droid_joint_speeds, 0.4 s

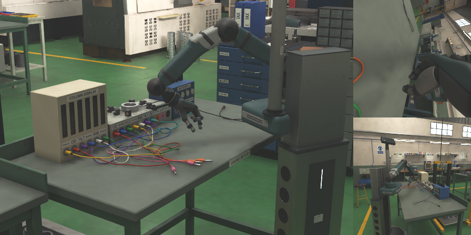R joints -71 49 86 97 137, 177 382 90, -50 -20 -84, 24 -97 9, 12, tips 15 28 125, 15 65 126, 6 44 75. Torso joints 665. Base. Camera -1701 1439 767, 85 -44 -28, -46 -89 0

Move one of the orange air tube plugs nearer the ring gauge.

[-0.24, 0.08, -0.15, 0.07, 0.00, 0.88, 0.000, 0.000, 0.000, 0.000, 0.000, 0.000, 0.000, 0.000, 0.000, 0.000, 0.000, 0.000, 0.000]
